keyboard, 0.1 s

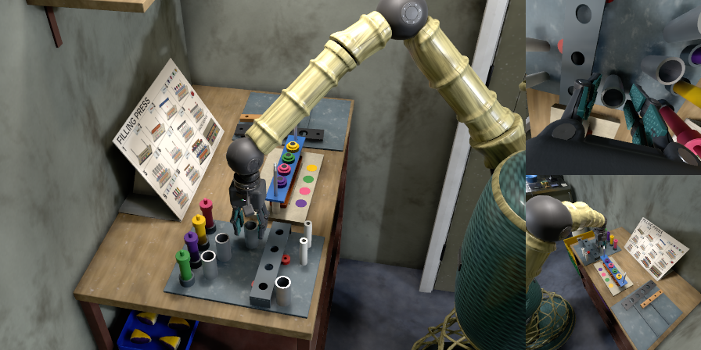R -67 1065 1015, 1 100 -1, -97 1 25, 50. Camera 1140, -2 66 75, 100 3 0

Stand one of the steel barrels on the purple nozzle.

> f2
